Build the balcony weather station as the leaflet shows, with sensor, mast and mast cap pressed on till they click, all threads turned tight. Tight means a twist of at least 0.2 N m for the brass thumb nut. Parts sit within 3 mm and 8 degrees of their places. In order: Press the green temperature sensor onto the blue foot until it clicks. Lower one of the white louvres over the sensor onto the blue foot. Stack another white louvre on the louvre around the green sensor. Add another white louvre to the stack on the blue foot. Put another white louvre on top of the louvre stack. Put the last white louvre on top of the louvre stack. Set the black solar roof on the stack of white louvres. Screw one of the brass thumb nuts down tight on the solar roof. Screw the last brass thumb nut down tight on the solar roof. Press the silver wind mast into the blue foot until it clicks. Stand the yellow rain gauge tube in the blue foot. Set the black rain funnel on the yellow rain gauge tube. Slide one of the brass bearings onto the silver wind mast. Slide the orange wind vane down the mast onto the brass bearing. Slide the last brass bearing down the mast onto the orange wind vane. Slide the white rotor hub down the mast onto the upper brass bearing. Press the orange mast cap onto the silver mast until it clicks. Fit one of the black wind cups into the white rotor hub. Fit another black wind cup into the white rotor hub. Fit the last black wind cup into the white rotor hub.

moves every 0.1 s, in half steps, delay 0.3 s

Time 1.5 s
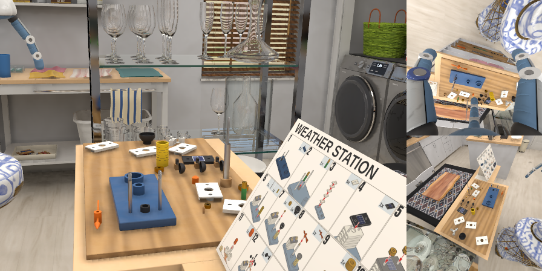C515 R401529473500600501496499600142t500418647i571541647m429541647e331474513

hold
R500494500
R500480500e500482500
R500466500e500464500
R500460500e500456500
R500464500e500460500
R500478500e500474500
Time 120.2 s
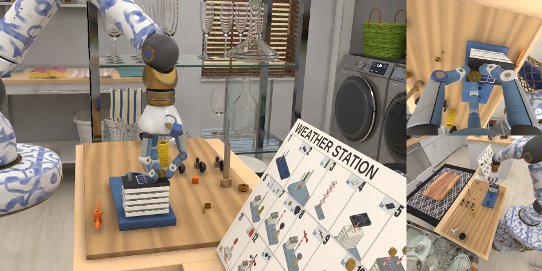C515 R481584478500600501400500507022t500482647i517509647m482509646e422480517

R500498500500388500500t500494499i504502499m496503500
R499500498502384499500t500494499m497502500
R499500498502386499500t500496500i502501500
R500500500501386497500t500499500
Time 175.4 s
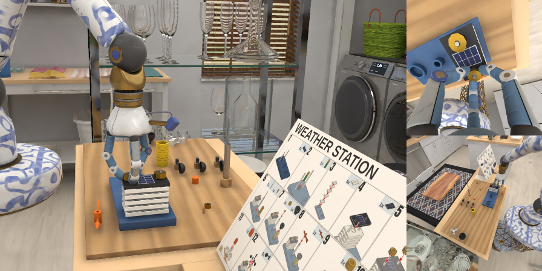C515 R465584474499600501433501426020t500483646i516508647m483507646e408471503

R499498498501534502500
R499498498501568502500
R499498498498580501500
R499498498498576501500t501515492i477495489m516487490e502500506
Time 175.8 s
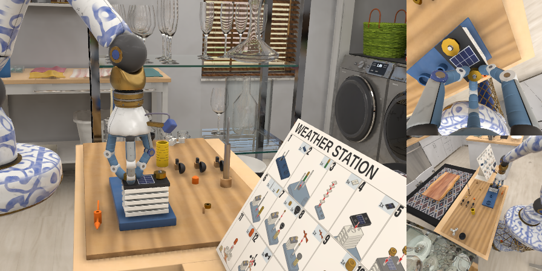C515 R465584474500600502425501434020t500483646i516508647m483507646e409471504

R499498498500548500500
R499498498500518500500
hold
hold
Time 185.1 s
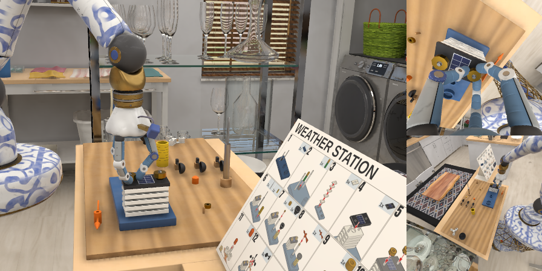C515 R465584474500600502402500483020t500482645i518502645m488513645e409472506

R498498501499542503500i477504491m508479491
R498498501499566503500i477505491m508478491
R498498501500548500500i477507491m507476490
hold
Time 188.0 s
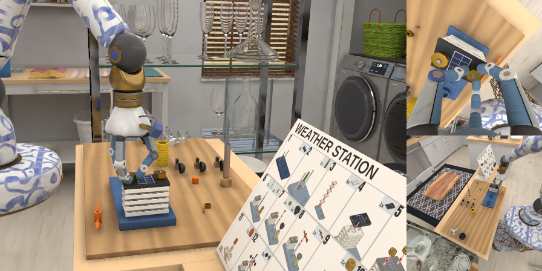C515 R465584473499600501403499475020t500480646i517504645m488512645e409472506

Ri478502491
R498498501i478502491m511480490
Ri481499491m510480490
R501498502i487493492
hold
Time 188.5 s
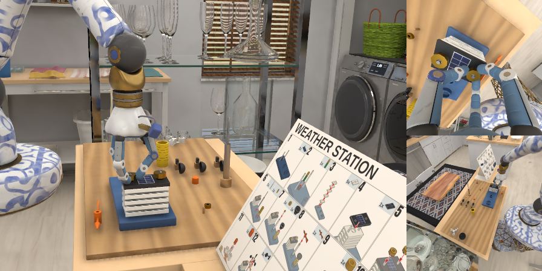C515 R465584473499600502403500476019t500480646i515508645m488511645e409472506

hold
R501498502500546500500e500500500
R501498502500582500500t500515493i488493493m509480490
R503498501500562500500
R502498499500526500500
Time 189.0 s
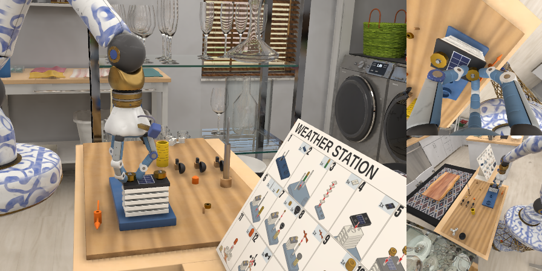C515 R465584473499600502402500480019t500480646i511511645m488510645e409472506

Rt500515493i483498493m506478491
hold
Rt500512495i489497495m507485493
R503498501501498502500t500504498i496499498m502495498
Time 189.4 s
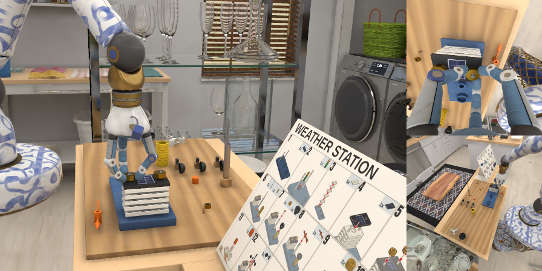C515 R465584474500600502401499515020t500479646i515508645m490512645e409472507

R503498501500490500500t500499500i501500500m500500499
R501500502500472500500t500499500i502501500m499500500
R501500502500452500500t500498500i502501500m499499500
R502500499500424500500t500498500i502501500m498500500
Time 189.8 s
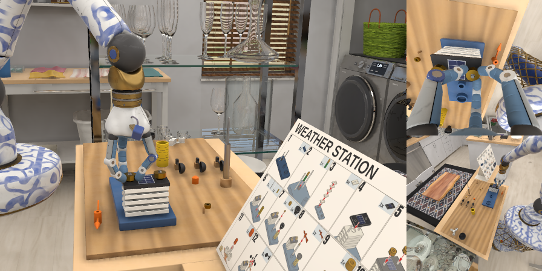C515 R465584473499600502401499514021t500478646i515508645m489513645e410472507

R502498499499404498500t500502500i502502501m495496501
R502498499499396498500t500504500
R500500500502400499500i501501501m496497501
R500500500502436499500t500505500
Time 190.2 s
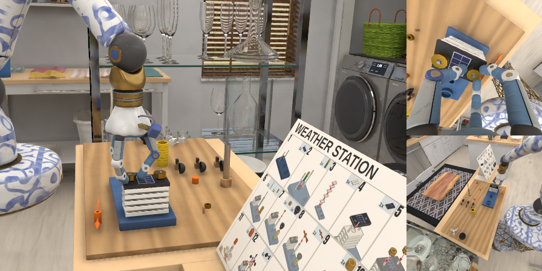C515 R465584474499600502405499470026t500476646i518510646m487514645e409471505

R502500499500478500500t500503499i496498499m504497499
R500500500t500508497i489494495m512494495
Rt500507496
Rt500505497i493496496m509495495
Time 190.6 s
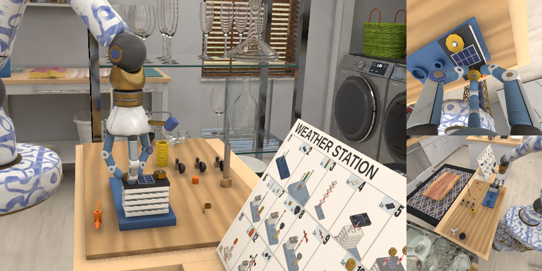C515 R465584474499600502437501423025t500480647i519511647m482510647e408471503

Rt500507497i492495496m511494495
R500498500500518500500t500508496i490494495m512493494
R500498500500552500500
R500500500500578500500
R502500499500586500500i488497495m510492494
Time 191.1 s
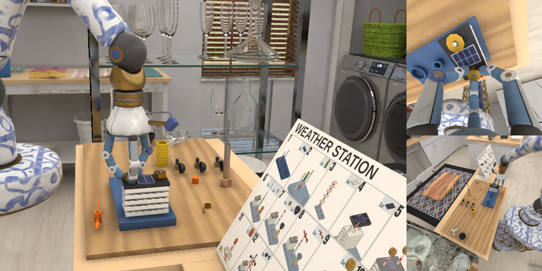C515 R465584474499600501437501423021t500481646i516509645m484508646e408471503

R502498499500568500500t500509496i487499495m508490494
R500498500500532500500i487502495m507487494
R498498501500508500500i486503495m507484493
Rt500510496i483503494m508482492
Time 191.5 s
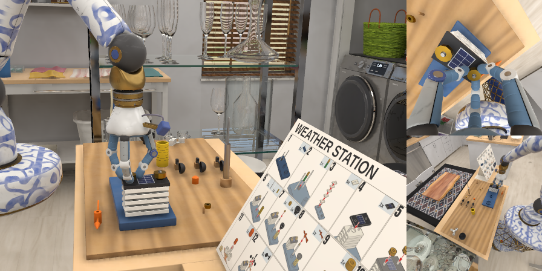C515 R465584474499600502408500462021t500481645i518505645m487512646e409471505

Rt500511495i481502492m510480490
R498498501498524501500t500512495i480503492m510479490
R498498501499564503500
R498498501501570502500i479505492m509478489
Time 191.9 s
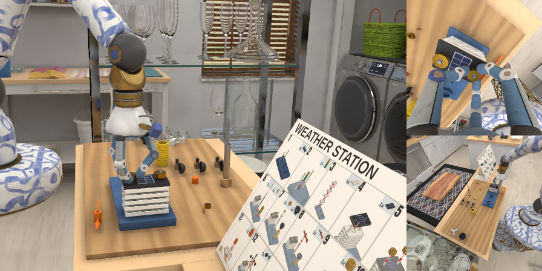C515 R465584473500600502403500476020t500482645i517504645m488513646e409471505

R498498501500540500500i479507492m509476489
hold
Rt501515493i484500493m507476490
hold
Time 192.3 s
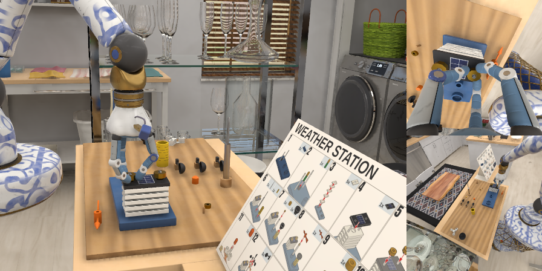C515 R465584473499600502400499508020t500481646i517504645m489514645e410472507

R502500503500498500500t500508497i493499497m505488496
R502500503500496500500t500499500i500499500m501500500
R502498503500482500500i501500500m499500500
R501500502500462500500t500498500i500501500m498500500
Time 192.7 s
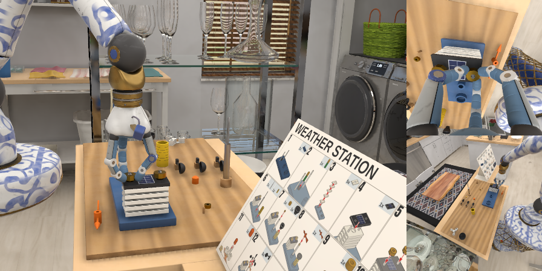C515 R465584473499600501401499513020t500480646i513509644m489513645e410472507

R500500500500438500500t500498500i500501500m497500500
R500500500502412499500t500497500i501501500m497501500
R502500499502398499500t500505500i503500501m495495501
R502500499500394500500t500505500i503500501m495495501
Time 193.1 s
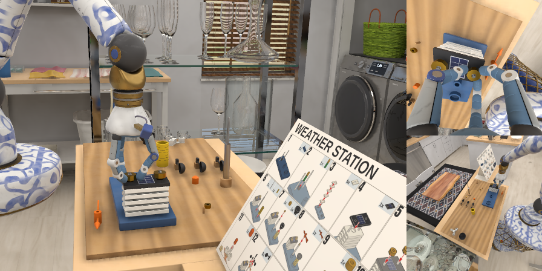C515 R465584474499600501400499492024t500478646i516510645m488515646e410472507

R500500500500418500500t500505500m496497501
R499498498500460500500t500502498i497498499m503497498
Rt500508496i489494495m511493495
Rt500512494i484491492m516490492
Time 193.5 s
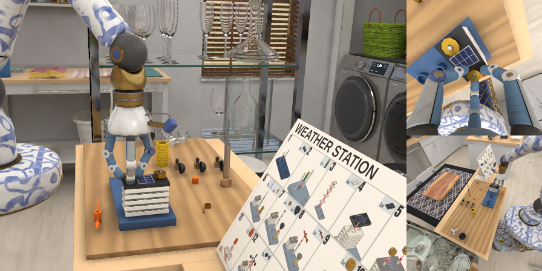C515 R465584474499600501431500427026t500480647i518511646m482511646e409471504

R500500500t500510496i490494495m512493494
hold
R500498500502506499500
R500498500500536500500
R500500500500568500500
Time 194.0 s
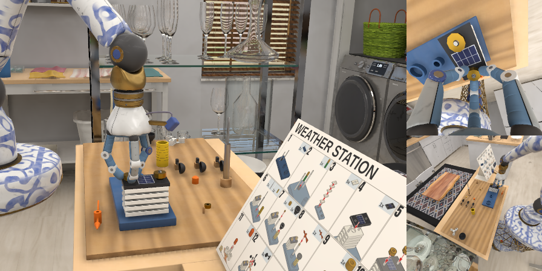C515 R465584473499600501439500421021t500481646i515509645m484509645e408471503

R500500500500584500500
R501500497500580500500t500511495i486496494m509490494
R499500498498552501500t500509496i487500495m506489495e501500502
Ri487503496m506486495
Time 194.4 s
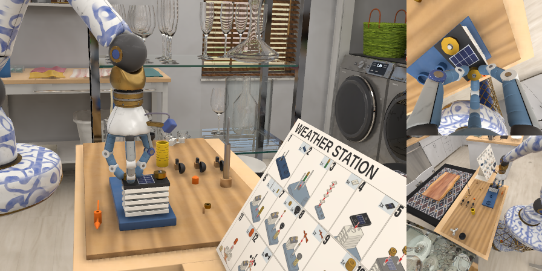C515 R465584474499600502421500439021t500481646i517507645m486511645e409471504

Rt500510495i485503495m507484494
R498498501t500512494i483503493m508482492
R498498501500508500500t500513493i481502492m510481491
R498498501500546500500i481503493m509480491
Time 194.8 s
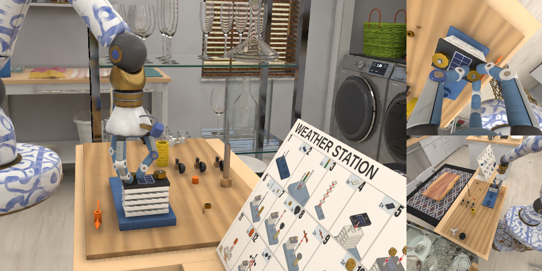C515 R465584473499600501404500473020t500481646i517503644m487513645e409471505

R498498501501580502500
R498498501501562502500i479506492m508478490
Rt501513494i478509492m507476490
Ri481506492
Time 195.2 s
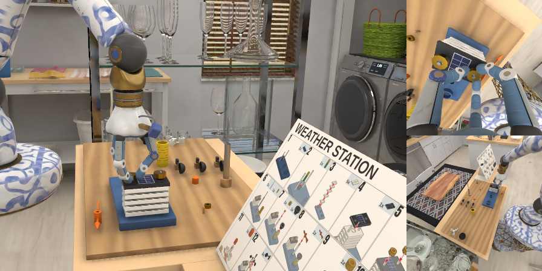C515 R465584473499600501401500486020t500482645i517502644m487513645e409471505

Rt501515493i486500493
Rt500511495i491498496m508484493
R502500503500498500500t500504499i497500499m503495499
R502500503500492500500t500499500i500501500m499500500
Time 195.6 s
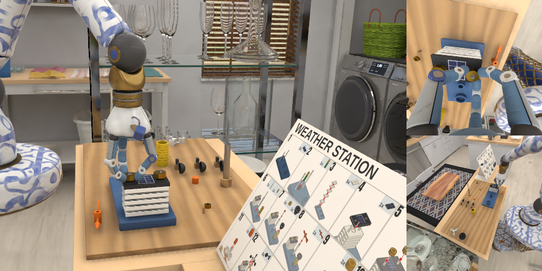C515 R465584473499600502401499512019t500480646i512509644m488513645e410472507

R501498504500472500500t500499500i500501500m498500500
R499500503500450500500t500498500i501501500m497500500
R500500500501424497500t500498500m497500500
R500500500501404497500t500499500i504500502m498495501
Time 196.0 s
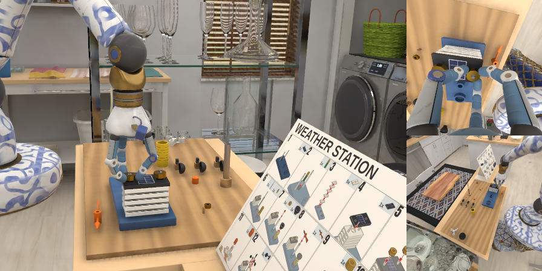C515 R465584473499600502400499507023t500479646i514510645m488515645e410472507

R500498500500396500500i504500502m499494501
R500498500500400500500
R500500500502436499500m503497500
R499500498t500503499i496497498m504498498
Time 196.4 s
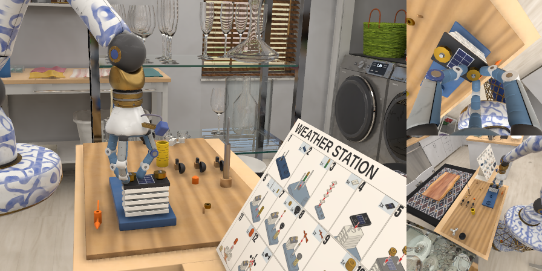C515 R465584474499600502414500449026t500477646i517511646m484512646e409471504

Rt500509497i489493495m511494495
Rt500514494i482490491m517491490
R502500499500506500500t500510496i487492493m514493492
R500498500498536501500t500507496i489494494m512494493
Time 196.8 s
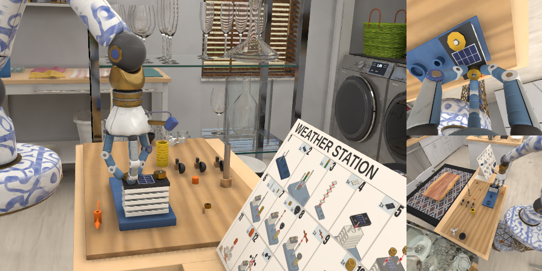C515 R465584474499600502439501421024t500478646i517510646m484508646e408471502

R500498500498568501500t500508497i489493494m513494493
R502500499500584500500t500510496i486494493m514492492
R502498499500582500500t500512495i482495491m514489491
R500498500500552500500t500511496i483498493m510488493
